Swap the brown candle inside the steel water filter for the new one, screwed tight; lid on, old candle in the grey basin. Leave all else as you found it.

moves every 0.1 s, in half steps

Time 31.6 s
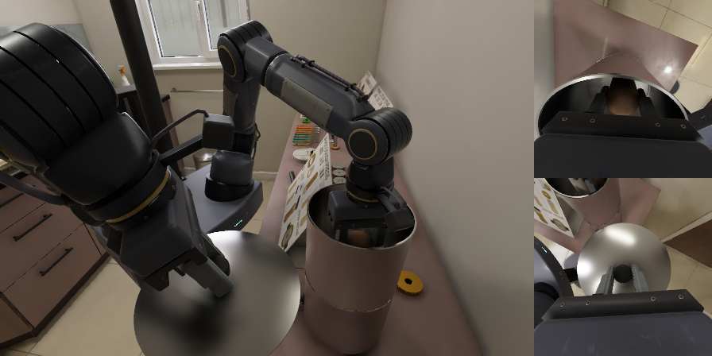C531 R484565303535593514537500407031e396505334 L537598338500600500400500495050e489516396

hold
L499498503500500500510
L499498503500500500507
hold
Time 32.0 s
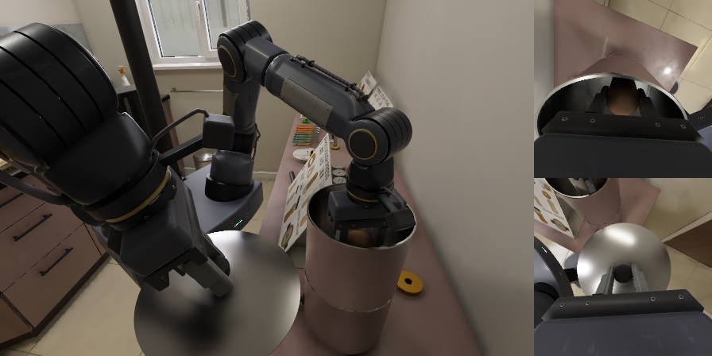C531 R484565303535593514537500407031e396505334 L537598338500600500400500494057e489516396

hold
L501500504500508500500
L501500504500546500500
L500498504500588500500
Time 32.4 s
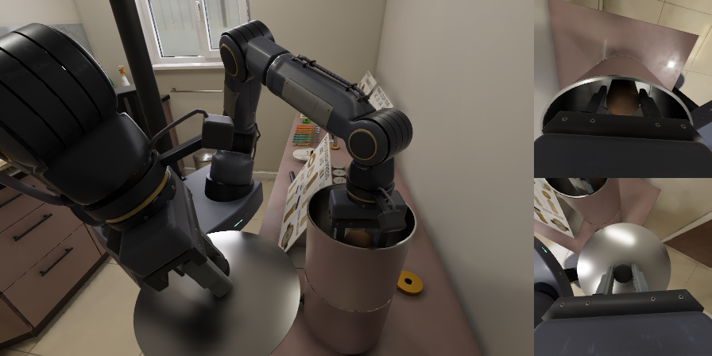C531 R484565302535593514537500407031e396505334 L537598338500600500401500517057e490516396

L499498503500610500500
L500498504500614500500
L500498504498612501500
L499500503498612501500
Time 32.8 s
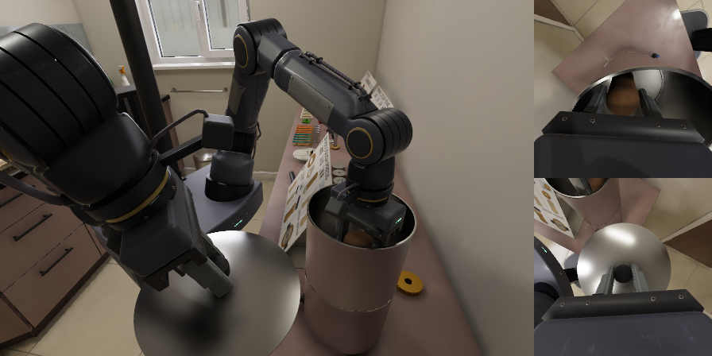C531 R484565302535593514537500407031e396505334 L537598338500600500446500584057e496515400

L501500502500614500500
L501498502500616500500
L499498503500614500500
L500498504500612500500
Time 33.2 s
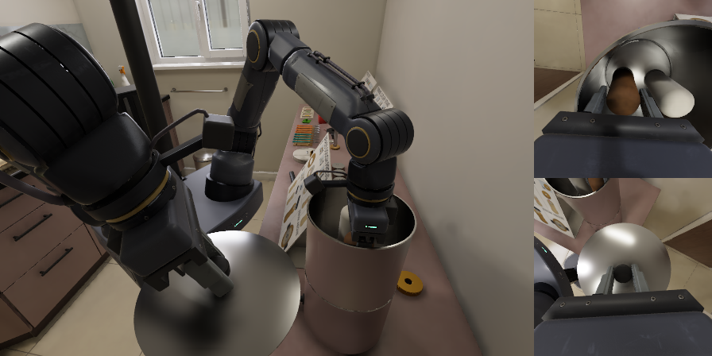C531 R485565303535593514537500407031e396505334 L537598338500600500528500596057e502515404

L499498503500610500500
L499498503500612500500
L499498503500616500500
L500500504500612500500
